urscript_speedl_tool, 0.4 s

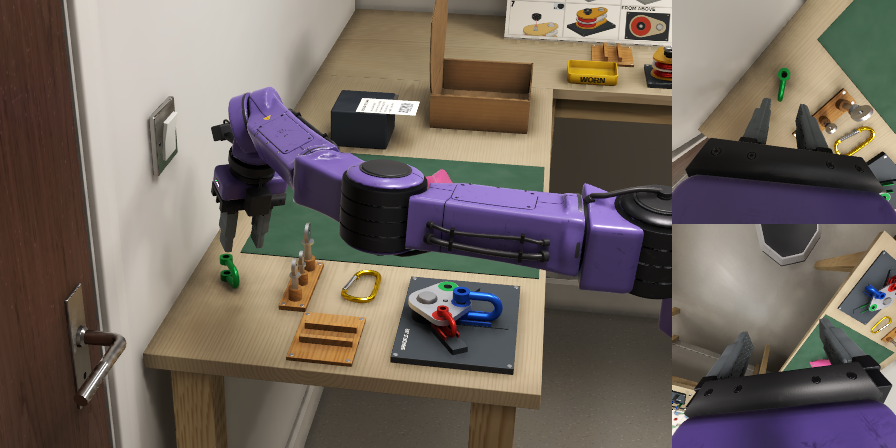R 512 488 1452, 0 100 0, -89 0 -47, 94. L -138 748 1451, -16 96 21, 91 7 40, 37. Camera 839, 0 45 89, 100 0 0

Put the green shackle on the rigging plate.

speedl(in_tool([0.000, 0.000, 0.000, 0.00, 0.00, 0.00]), a=5) # right
rq_move(0) # right
speedl(in_tool([-0.003, 0.002, 0.015, 0.00, 0.00, 0.00]), a=5) # left
rq_move(155) # left
